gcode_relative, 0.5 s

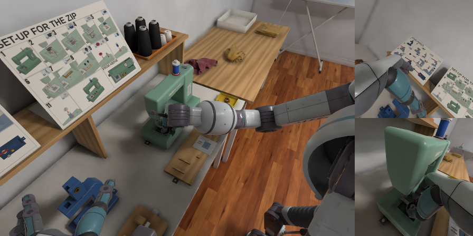R 688 141 95, 25 17 -95, 57 -82 0, 17, tips 21 32 153, 23 85 155, 9 54 92. L 420 598 455, 87 -37 -32, -42 -90 -9, 119, tips 21 13 152, 30 -130 154, 6 -130 154. Base. Camera 160 566 850, 50 -48 -72, -68 -73 1

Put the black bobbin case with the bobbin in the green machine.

T1 G91 G1 X-44.9 Y-24.7 Z20.5 A2.1 B-2.6 C8.7 S17.0
